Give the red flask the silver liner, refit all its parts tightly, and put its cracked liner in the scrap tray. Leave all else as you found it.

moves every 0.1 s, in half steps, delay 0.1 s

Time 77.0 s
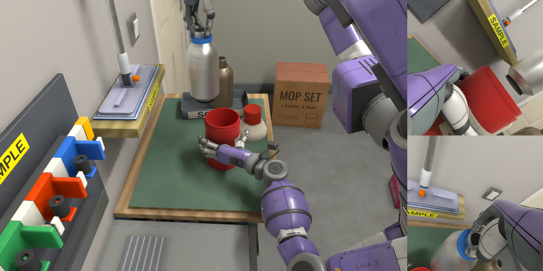C539 R494579462500600500418500558029t516526624i522568626m504571626r487563622e577561475 L506655445483500599599500517096t515527614i521379615m504379616r487378612e549661330

R551510425
R544508437
R533504452
R518502473
hold
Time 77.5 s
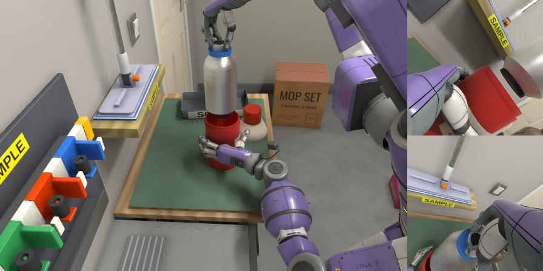C539 R505581446500600500418500558029t516526624i522568626m504571626r487563622e582559475 L506655445483500599599500517096t515527614i521379615m504379616r487378612e549661330

hold
hold
R500510500 Lt500496503i500506504m500505504r500505504
R500524502 Lt500495503
R499538502 Li500506504m500505504r500505504
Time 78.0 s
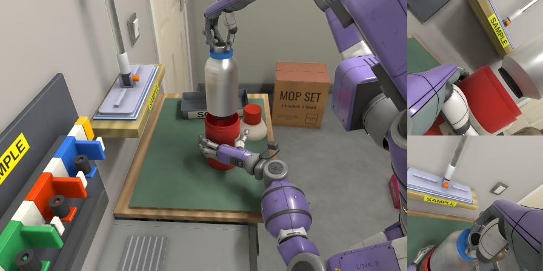C539 R505583446500600500418500558029t516526624i522568626m504571626r487563622e582559475 L506655445483500599599500517096t515526616i521382617m504381618r487381614e549661330

R499546502 Lt500497501i500504502m500504502r500505503
R500554500 Lt500498501r500503502
R500558500 Lt500498501
R500562498e495536520 Lt500498501m500501500
R500568498 Lt500494502i500504502m500503501
